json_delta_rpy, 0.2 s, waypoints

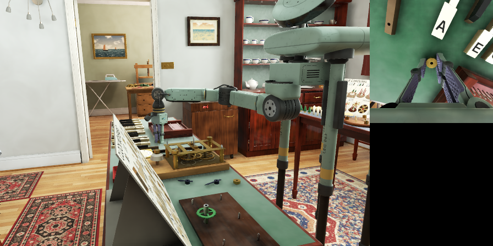R 658 -440 21, 0 0 -100, 41 -91 0, 23. Base. Camera 865 943 415, -24 -95 -22, -97 25 -2

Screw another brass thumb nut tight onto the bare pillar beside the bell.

{"arm": {"position": {"x": 0.0, "y": 0.0, "z": 9.0}, "grip": 0.08}, "base": {"forward": 0.1, "left": 0.0, "turn_left": 0.0}}
